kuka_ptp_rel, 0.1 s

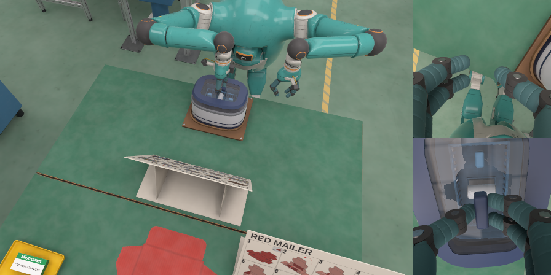R joints 132 66 -73 115 -66 96 92, 422 -114 180, -1 0 -100, -98 20 1, 9, tips 0 -14 145, 12 12 147, -12 12 147. L joints 133 72 -76 118 -65 94 -3, 421 142 172, 0 0 -100, 18 -98 0, 25, tips 0 22 145, 12 -21 146, -12 -21 146. Torso joints 354. Base. Camera 1225 -101 1100, -52 -4 -86, -9 100 0

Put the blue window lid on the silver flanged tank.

R: PTP_REL {A1 -0.65, A2 0.14, A3 -0.19, A4 0.56, A5 -0.63, A6 -0.53, A7 0.08}
R: GRIP(0.0)
L: PTP_REL {A1 -0.01, A2 0.06, A3 0.01, A4 0.03, A5 0.00, A6 -0.01, A7 -0.02}
L: GRIP(25.5)
